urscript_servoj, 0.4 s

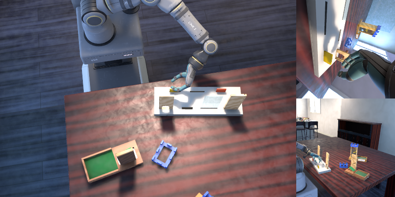R joints -88 64 -43 72 -19 80 46, 376 289 96, -10 -84 -53, 100 -7 -7, 19, tips 13 24 104, 18 55 105, 3 56 105. Torso joints 503. Base. Camera 975 129 1398, -39 3 -92, 15 99 -3
servoj([-1.5423, 1.1127, -0.7426, 1.2628, -0.3334, 1.3918, 0.7952])
rq_move(196)
set_thumb([0.013, 0.024, 0.104])
set_index([0.018, 0.055, 0.105])
set_middle([0.003, 0.056, 0.105])
set_torso([0.503])
set_base([0.000, 0.000, 0.0000])

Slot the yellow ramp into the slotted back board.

servoj([-1.4442, 1.2689, -0.7262, 0.9861, -0.2728, 1.5304, 0.8800])
set_base([0.000, 0.000, -0.0002])
